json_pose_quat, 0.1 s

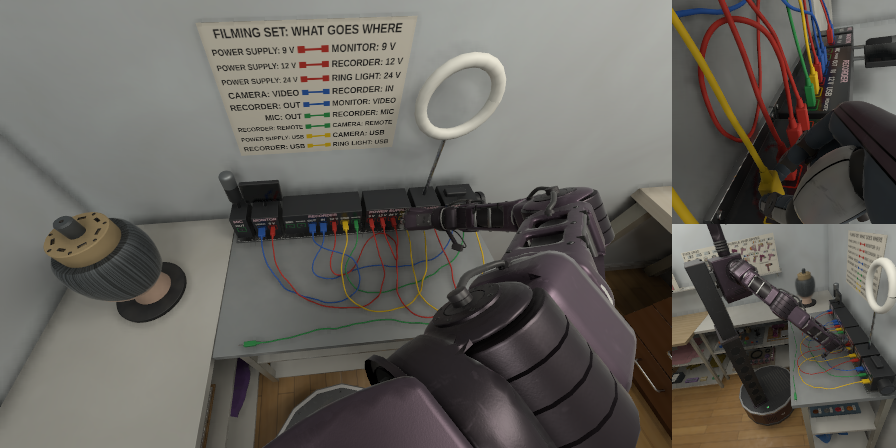R 395 -510 59, 55 -27 -79, 51 86 6, 4, tips 12 29 103, 14 52 105, 6 38 52, -9 36 47, -19 35 42. Base. Head -35 52. Camera 111 -47 702, 50 -35 -79, -58 -82 0
{"arm": {"position": [0.395, -0.510, 0.059], "rotation": [0.319, 0.257, 0.910, -0.059], "gripper": 0.004, "thumb": [0.012, 0.029, 0.103], "index": [0.014, 0.052, 0.105], "middle": [0.006, 0.038, 0.052], "ring": [-0.009, 0.036, 0.047], "little": [-0.019, 0.035, 0.042]}, "base": [0.000, 0.000, 0.000], "head": [-0.614, 0.908]}

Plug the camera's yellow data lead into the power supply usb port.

{"arm": {"position": [0.397, -0.511, 0.059], "gripper": 0.000, "thumb": [0.018, 0.055, 0.091], "index": [0.018, 0.024, 0.092], "ring": [-0.009, 0.035, 0.047]}, "head": [-0.615, 0.908]}
